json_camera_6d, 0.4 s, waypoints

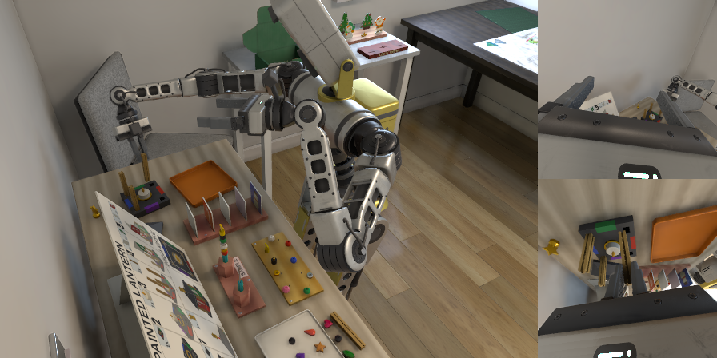R -416 -72 1456, 30 93 20, 79 -36 50, 14. L -119 -143 942, -97 -7 21, 22 -47 86, 110. Base. Camera 1003, -1 -77 -64
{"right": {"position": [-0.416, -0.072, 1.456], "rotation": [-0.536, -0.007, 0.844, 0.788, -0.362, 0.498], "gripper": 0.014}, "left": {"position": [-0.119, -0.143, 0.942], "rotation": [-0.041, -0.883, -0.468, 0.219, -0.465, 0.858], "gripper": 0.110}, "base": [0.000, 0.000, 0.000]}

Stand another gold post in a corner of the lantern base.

{"right": {"position": [-0.411, -0.067, 1.459], "rotation": [-0.460, 0.018, 0.888, 0.821, -0.371, 0.433], "gripper": 0.000}, "left": {"position": [-0.119, -0.143, 0.942], "rotation": [-0.041, -0.883, -0.468, 0.219, -0.465, 0.858], "gripper": 0.110}, "base": [0.000, 0.000, 0.000]}
